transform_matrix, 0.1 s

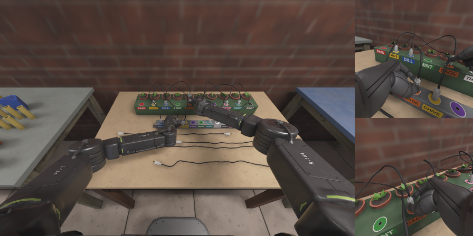R 742 -78 907, 53 54 -66, 75 -66 6, 2, tips 14 30 104, 13 49 105, 5 38 52, -8 36 47, -18 36 43. L 622 7 862, 58 -52 -63, -73 -67 -12, 1, tips 13 -31 103, 14 -51 104, 5 -37 53, -9 -36 47, -18 -35 42. Base. Camera 134 1 1409, 68 1 -73, 1 -100 0
right matrix: 0.403 0.748 0.527 0.742 0.523 -0.661 0.538 -0.078 0.751 0.059 -0.658 0.907; gripper: 0.002; thumb: 0.014 0.030 0.104; index: 0.013 0.049 0.105; middle: 0.005 0.038 0.052; ring: -0.008 0.036 0.047; little: -0.018 0.036 0.043
left matrix: 0.359 -0.730 0.581 0.622 -0.530 -0.672 -0.517 0.007 0.768 -0.123 -0.628 0.862; gripper: 0.001; thumb: 0.013 -0.031 0.103; index: 0.014 -0.051 0.104; middle: 0.005 -0.037 0.053; ring: -0.009 -0.036 0.047; little: -0.018 -0.035 0.042
base: 0.000 0.000 0.000

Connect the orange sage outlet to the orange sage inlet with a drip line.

right matrix: 0.405 0.748 0.526 0.740 0.523 -0.661 0.538 -0.078 0.750 0.058 -0.659 0.901; gripper: 0.000; thumb: 0.016 0.058 0.089; index: 0.019 0.020 0.089; middle: 0.005 0.038 0.053; ring: -0.009 0.035 0.047; little: -0.018 0.035 0.043
left matrix: 0.359 -0.730 0.581 0.623 -0.531 -0.672 -0.517 0.006 0.768 -0.123 -0.629 0.857; gripper: 0.000; thumb: 0.016 -0.058 0.089; index: 0.018 -0.024 0.091; ring: -0.009 -0.036 0.046; little: -0.018 -0.035 0.043
